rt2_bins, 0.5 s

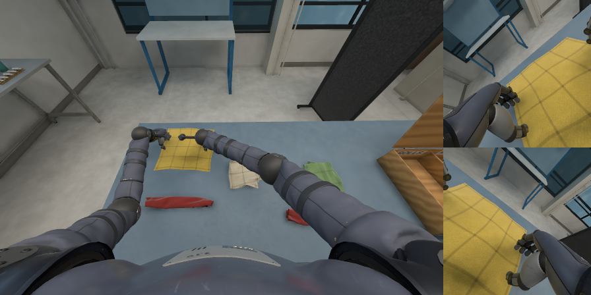R 624 85 44, 1 0 -100, 100 -4 1, 49, tips 15 15 124, 21 79 125, 4 79 125, -13 80 122, -28 81 109. L 634 318 45, 0 0 -100, -100 4 0, 48, tips 15 -15 124, 21 -79 125, 4 -79 125, -13 -79 122, -27 -81 109. Base. Head 0 54. Camera 123 0 715, 58 0 -81, 0 -100 0

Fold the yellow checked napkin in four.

0 129 129 106 128 128 128 125 128 128 128 128 128 128 128 128 128 128 128 128 128 128 128 129 128 106 128 127 128 126 128 128 128 128 128 128 128 128 128 128 128 128 128 128 128 128 128 128 128 128
